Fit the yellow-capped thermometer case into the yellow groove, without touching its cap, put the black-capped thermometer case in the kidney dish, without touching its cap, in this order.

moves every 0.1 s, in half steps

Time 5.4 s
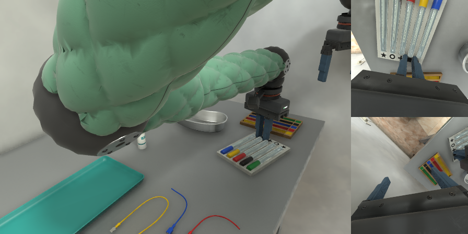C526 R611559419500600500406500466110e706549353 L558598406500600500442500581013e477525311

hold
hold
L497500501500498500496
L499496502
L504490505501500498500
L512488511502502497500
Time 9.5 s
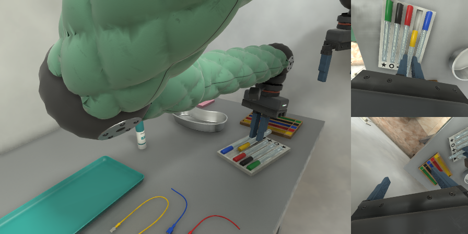C526 R611559419500600500406500466110e706549353 L552595401484598488441500581012e476522315

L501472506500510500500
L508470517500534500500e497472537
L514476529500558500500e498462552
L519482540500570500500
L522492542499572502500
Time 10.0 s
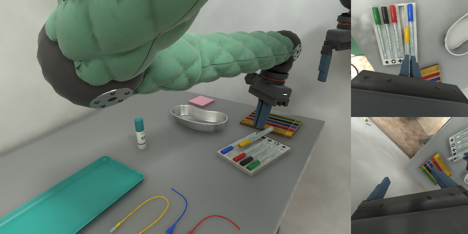C526 R611559419500600500406500466110e706549353 L555588406480598495474500597004e475515323

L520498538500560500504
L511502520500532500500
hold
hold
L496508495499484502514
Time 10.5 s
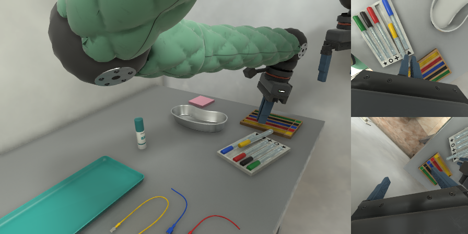C526 R611559419500600500406500466110e706549353 L558587411479598500502500600007e476512328

L496512488501466503500
L497516483499450504500
L495518482499440504500
L495518482499444504500
L496516485498456503500
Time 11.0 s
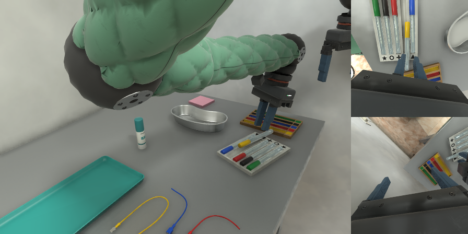C526 R611559419500600500406500466110e706549353 L557590408478597491464500593021e480519325

L496510492499476502500
L497504498499492502500
hold
L500504500500500500500
hold
L497502501
L497502501
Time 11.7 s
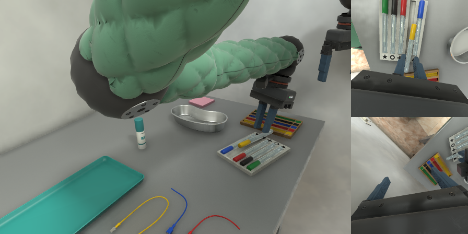C526 R611559419500600500406500466110e706549353 L557592406478597487450500586021e481521324

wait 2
L497504501
L498506499
L497510498500498500500
L497512498
L497516498500496500500
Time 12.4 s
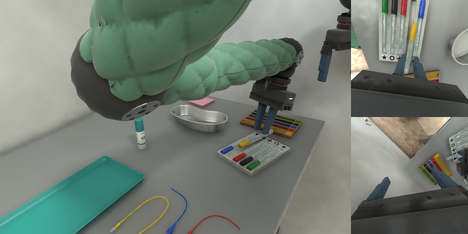C526 R611559419500600500406500466110e706549353 L556593406478597487449500586021e482521323

L497518498
L497518501500496500500
L497514501
L500510500
L499506502
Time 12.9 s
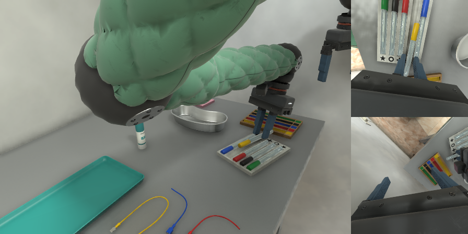C526 R611559419500600500406500466110e706549353 L556596406478597486447500585021e483523323

hold
L497504501
L498504499499498497487
hold
L497502501500500500500
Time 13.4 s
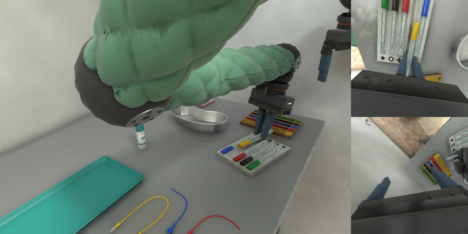C526 R611559419500600500406500466110e706549353 L556596406479597486446500584013e483523322

hold
hold
L498504499500500500495
hold
hold
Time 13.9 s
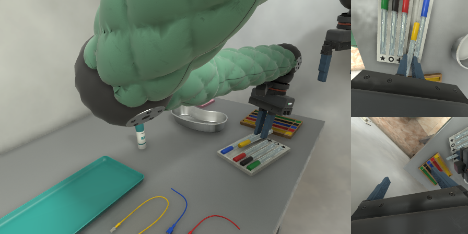C526 R611559419500600500406500466110e706549353 L556596406478597486446500584013e483523322

hold
L499496502
L499486502
L501474503500510500500
L504468508501522498500
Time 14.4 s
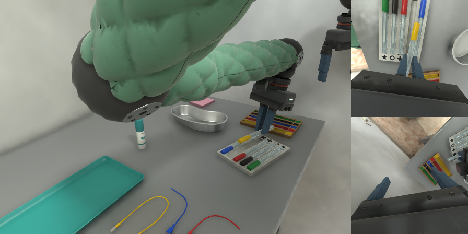C526 R611559419500600500406500466110e706549353 L557592406478597488451500587013e482522323

L515472517499546497500
L522482525499566497500e499460548
L526490530501576498500
L526496532501580496500
L526502532501580496500
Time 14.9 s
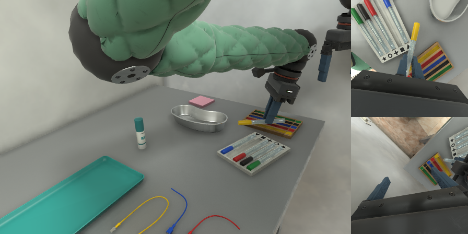C526 R611559419500600500406500466110e706549353 L563588412476597501504500600013e480512332

L524504533499578497500
L520512531499578497500
L517518531499572497500
L511524520499548497500
L505522511499520497500
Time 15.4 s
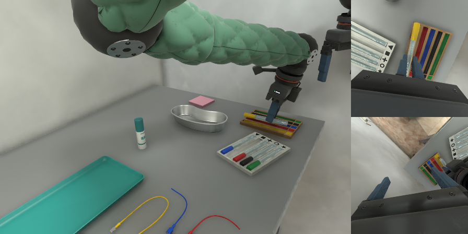C526 R611559419500600500406500466110e706549353 L568592420483598513563500577013e480505339

L501516503
hold
hold
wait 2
L497510501502502501500
L499516502
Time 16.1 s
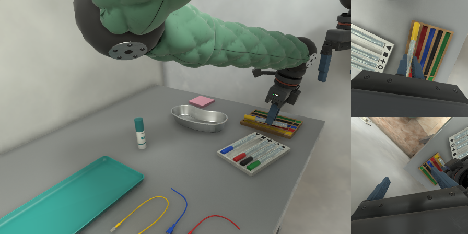C526 R611559419500600500406500466110e706549353 L568593421484598514564500577013e480506339

L500518500500502500500
L500516500
L496512502
L493508503
L493504503
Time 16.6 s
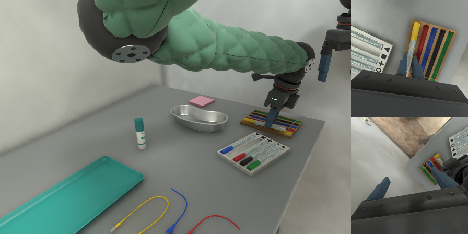C526 R611559419500600500406500466110e706549353 L568596421484598514565500576013e481507338

L495506504502500501500
L496508502502500504500
L497508501504500505500
L498508499
L498508499503500502500
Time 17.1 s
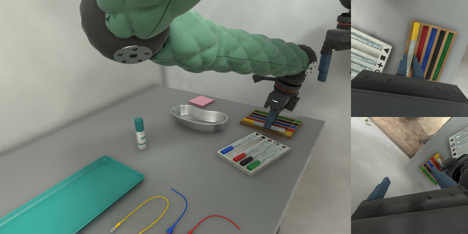C526 R611559419500600500406500466110e706549353 L567598421481597516565500576013e482508339

hold
hold
L498506499500500500510
hold
hold
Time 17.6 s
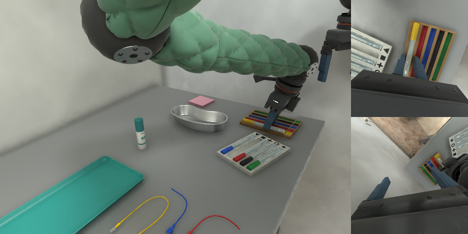C526 R611559419500600500406500466110e706549353 L567598421480596517565500576023e482508339

hold
hold
hold
L498496499
L498484499498496499496
L500466493496476495500
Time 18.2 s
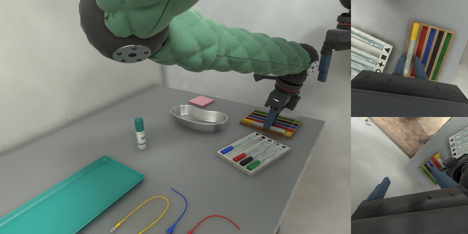C526 R611559419500600500406500466110e706549353 L567596421480597517564500577020e481507339

L500460483494452491500e503504499
L498468467493436488500
L496480456495426487500
L496494449496422485500
L494498448497422486500
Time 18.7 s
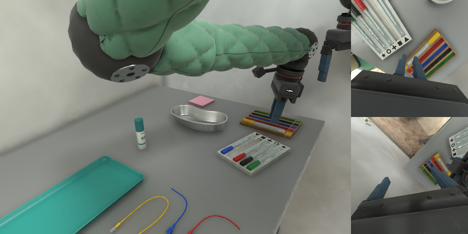C526 R611559419500600500406500466110e706549353 L567588414485599503518499598018e479513331

L493504449500424486500
L492508451501424484500
L493518454503426485500
L492526458505434489500
L495530472504460493500
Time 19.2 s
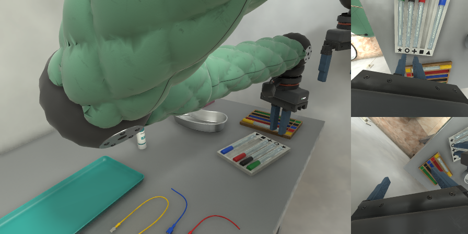C526 R611559419500600500406500466110e706549353 L566590400498600498451501587018e477525312

L497528486502484497500
L498518499
hold
hold
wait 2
L497506501
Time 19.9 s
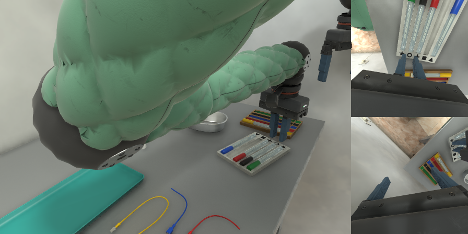C526 R611559419500600500406500466110e706549353 L566594398500600500441500581018e477527308

L497510501
L500516500
L500518500
L494516498
L489512495
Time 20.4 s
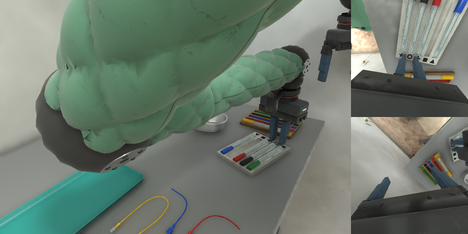C526 R611559419500600500406500466110e706549353 L566596398500600500441500581018e478528308

L487508494
L492506494
L495508497
L497512501
L497510501
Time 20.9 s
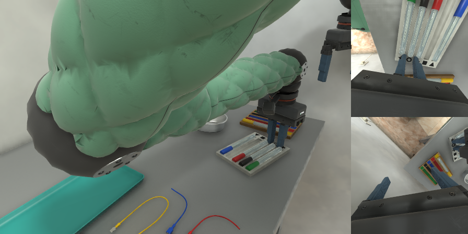C526 R611559419500600500406500466110e706549353 L564598396500600500441500581018e477528307

hold
L497506501500498500491
hold
hold
hold
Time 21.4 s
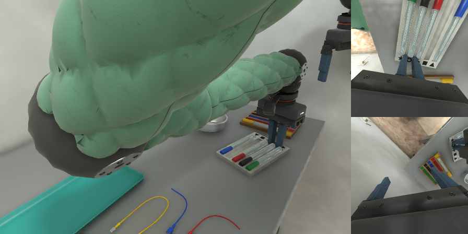C526 R611559419500600500406500466110e706549353 L564598397500600500440500580013e477528306

hold
L497506501500500500496
L497506501500500500504
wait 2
L497502501
L499496502
L505492506502500497500
L512490511503500495500e506496516
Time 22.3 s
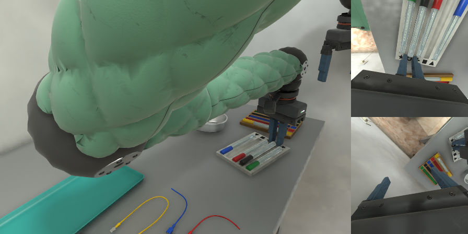C526 R611559419500600500406500466110e706549353 L565597397501600501440500580013e477528307

L520494513503502495500
L522498517503502495500
L515504513
L506506509501500498510
L499506504500498500506
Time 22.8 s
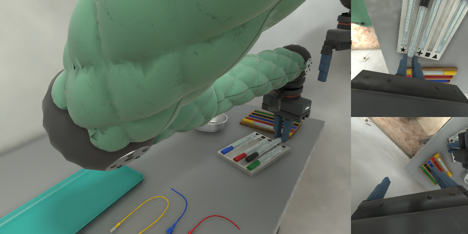C526 R611559419500600500406500466110e706549353 L569596400504600503441500581013e479528309

hold
hold
hold
L497504498
L492504494
L482504490
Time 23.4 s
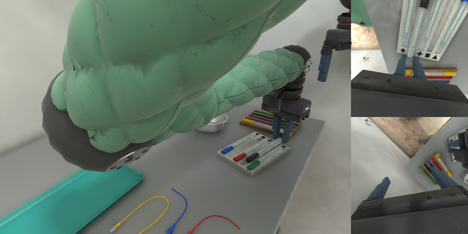C526 R611559419500600500406500466110e706549353 L569596400504600503440500580019e478528309

L477504487
L483504489
L488504492
hold
hold
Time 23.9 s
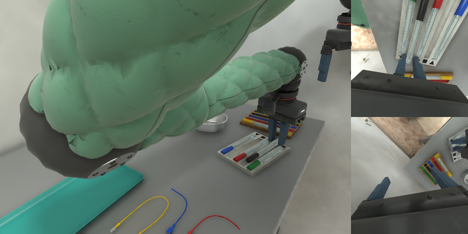C526 R611559419500600500406500466110e706549353 L565597397504600503440500580019e476528306

L499504502499502497489
L497504501
L497504501500500500500
hold
hold
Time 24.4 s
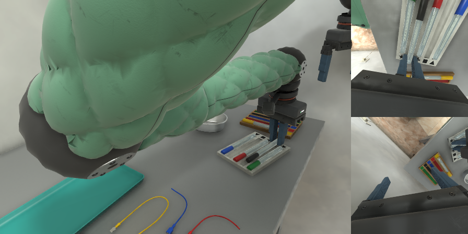C526 R611559419500600500406500466110e706549353 L565597397504600503441500581013e476528306

L497502501500500500495
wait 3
L497496501
L497488501
L497478501
L496468502500504500500
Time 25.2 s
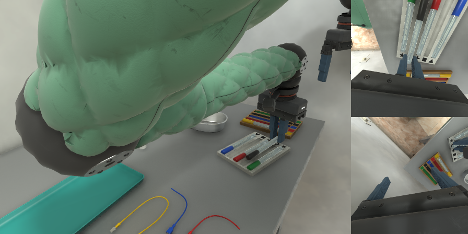C526 R611559419500600500406500466110e706549353 L565595397504600503441500581013e475527306

L494452505500516500500
L488444511499530502500
L469456527497542501500
L452476542497550501500
L439490550499554502500
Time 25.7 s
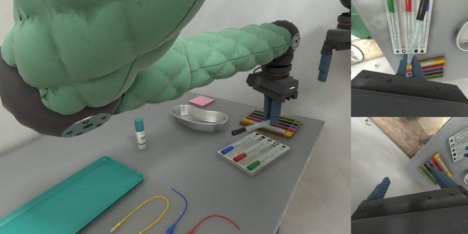C526 R611559419500600500406500466110e706549353 L559582402504600501467500594013e469518312

L435500550499554502500
L434504552499554502500
L430504554502556501500
L429504551502554501500
L424504552501554503500
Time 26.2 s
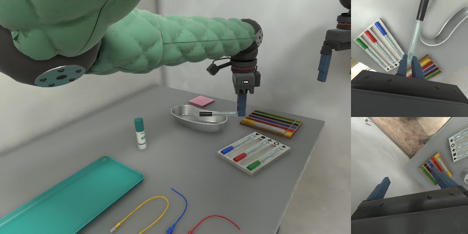C526 R611559419500600500406500466110e706549353 L544582415502600499512500599013e463506319

L423504549501554503500
L426506549502552501500
L435514543502540501500
L450522534502528501500
L471524521502516501500
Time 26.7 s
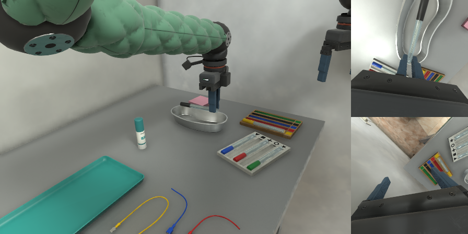C526 R611559419500600500406500466110e706549353 L524585428501600499555500584013e461500323

L486522510
L496514502
hold
hold
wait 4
L499502497
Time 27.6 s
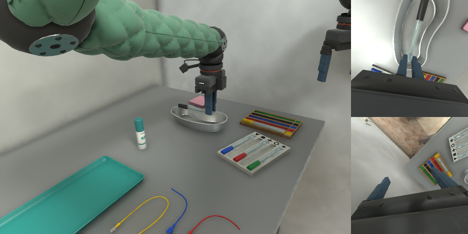C526 R611559419500600500406500466110e706549353 L523587429500600500557500582013e462500324

hold
hold
hold
L499504502
L499508502e504496508
L500514500e506498509
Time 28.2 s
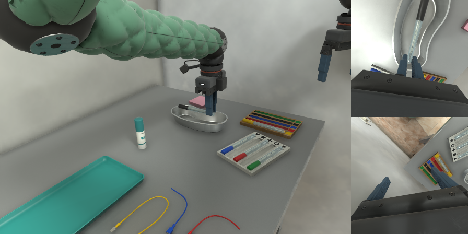C526 R611559419500600500406500466110e706549353 L523588429500600500557500582013e462500324

L500518500
L501526498500502500500
L500530500
L500532500
L498530499503502499500
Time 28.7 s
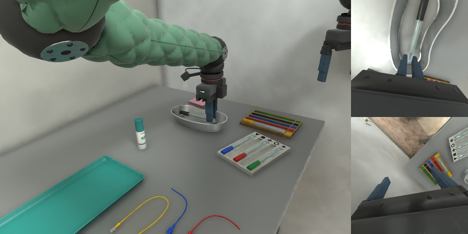C526 R611559419500600500406500466110e706549353 L524594429500600500558500582013e464502324

L497528498
L497522498
L498516499
hold
L500506500
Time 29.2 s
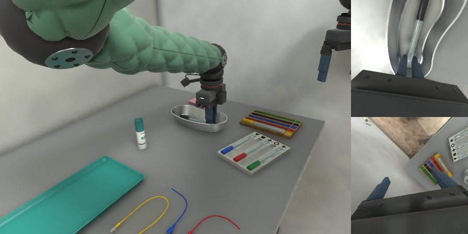C526 R611559419500600500406500466110e706549353 L523598429500600501558499581013e465504324

hold
L498502499
hold
hold
hold
L497502501500500500510
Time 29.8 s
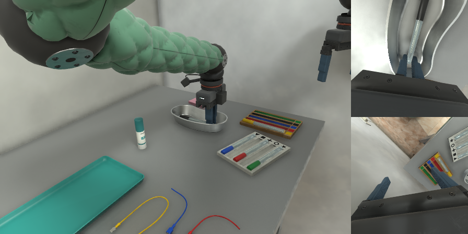C526 R611559419500600500406500466110e706549353 L523599429500600501558499581013e465504324

hold
hold
hold
L500498500
L500492500
L498480499
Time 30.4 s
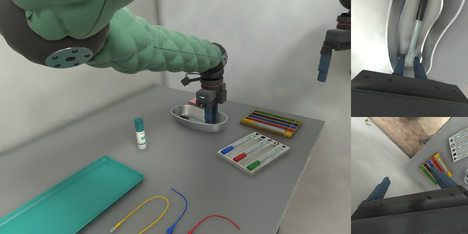C526 R611559419500600500406500466110e706549353 L523598429500600501558499581023e465504324

L498464499
L498446499
L498430499
L498424499
L497420501e480462511
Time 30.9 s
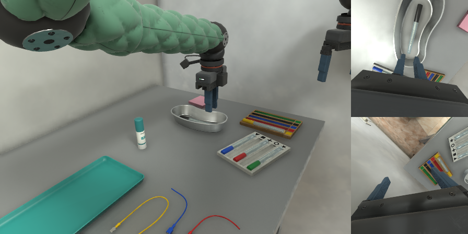C526 R611559419500600500406500466110e706549353 L523582429500600501558499581023e460498323

L498426499
L498438499
L498456499
L498472499
L498486499
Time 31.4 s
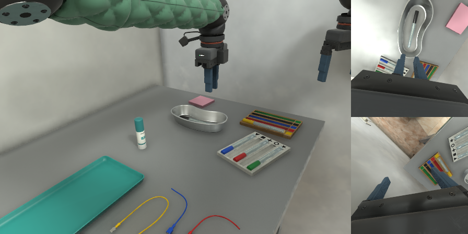C526 R611559419500600500406500466110e706549353 L523567429500600501558499581023e456492323

hold
hold
hold
hold
hold
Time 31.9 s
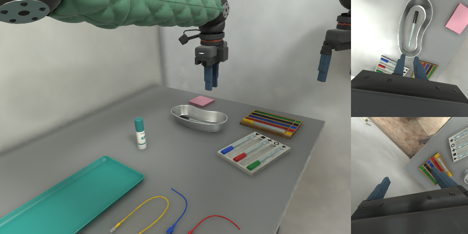C526 R611559419500600500406500466110e706549353 L523566429500600501558499581023e456491324

hold
hold
hold
hold
hold
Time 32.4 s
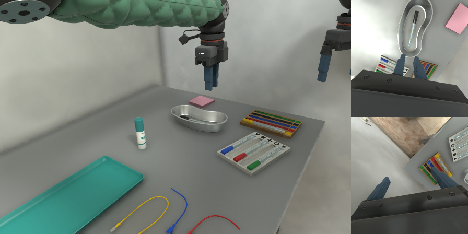C526 R611559419500600500406500466110e706549353 L523566429500600501558499581023e456491324

done
